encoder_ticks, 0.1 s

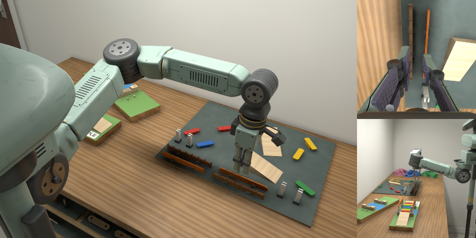R joints -4 105 86 99 74 92 -1, 568 -371 88, 0 1 -100, 100 -9 0, 19. Torso joints 618. Base. Camera -66 -453 693, 74 32 -60, 41 -91 2
2004,3247,3023,3179,2890,3096,2037,19,618,0,0,2048

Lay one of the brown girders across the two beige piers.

2046,3234,3044,3166,2911,3075,2025,19,618,0,0,2048
